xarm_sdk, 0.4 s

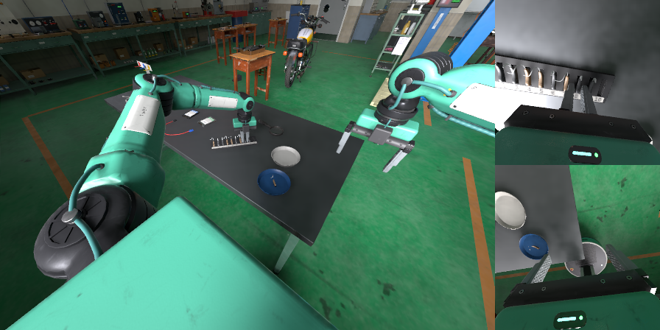R 578 10 252, 0 0 -100, 0 -100 0, 110. L 666 508 23, 0 0 -100, 76 -65 0, 14. Camera 119 52 569, 54 43 -72, 62 -78 0
right.set_servo_cartesian([577.7, 10.1, 252.1, 179.9, 0.1, 0.0])
right.set_gripper_position(850)
left.set_servo_cartesian([666.5, 508.0, 23.0, 179.8, -0.2, 49.8])
left.set_gripper_position(109)

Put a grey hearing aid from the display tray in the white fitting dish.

right.set_servo_cartesian([577.7, 10.3, 252.1, 179.9, 0.1, 0.0])
left.set_servo_cartesian([666.8, 507.6, 23.6, 179.8, -0.6, 49.8])
left.set_gripper_position(86)
